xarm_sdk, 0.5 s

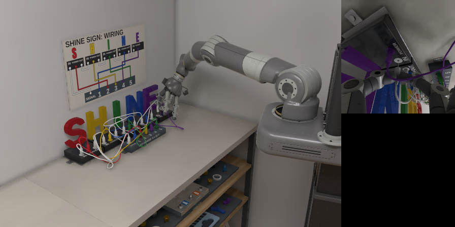R 721 -400 72, 44 37 -82, -68 73 -3, 4, tips 0 -16 159, 30 126 155, 0 11 162, -30 126 156. Base. Camera 57 1248 804, 31 -86 -40, -94 -34 -1
arm.set_servo_cartesian([720.9, -400.5, 71.5, -178.0, 35.0, -136.1])
arm.set_gripper_position(23)
arm.move_thumb(0.0, -16.2, 159.2)
arm.move_index(30.3, 126.3, 155.4)
arm.move_middle(0.0, 11.3, 161.7)
arm.move_ring(-30.3, 126.1, 155.6)
base.move(0.0, 0.0, 0.0)

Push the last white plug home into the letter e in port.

arm.set_servo_cartesian([721.2, -400.4, 59.4, -178.3, 35.0, -136.4])
arm.set_gripper_position(0)
arm.move_thumb(0.0, 9.4, 139.9)
arm.move_index(30.3, 125.9, 155.8)
arm.move_middle(0.0, -26.6, 129.0)
arm.move_ring(-30.3, 126.5, 155.7)
base.move(0.1, 0.0, 0.0)
